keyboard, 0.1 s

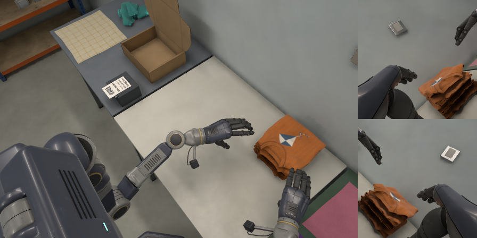R 283 923 318, 30 68 67, 27 -73 63, 96, tips 15 -12 123, 21 104 125, 4 106 125, -13 107 122, -28 104 102. L 142 922 503, 72 68 13, -67 73 -11, 96, tips 15 12 123, 21 -105 125, 4 -106 125, -12 -107 121, -28 -104 102. Base. Camera 1046, -7 83 55, 100 8 0

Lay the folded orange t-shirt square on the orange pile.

R> a6 r3 s9 k1 j1 x1 L> a10 r3 s3 k1 j1 x1
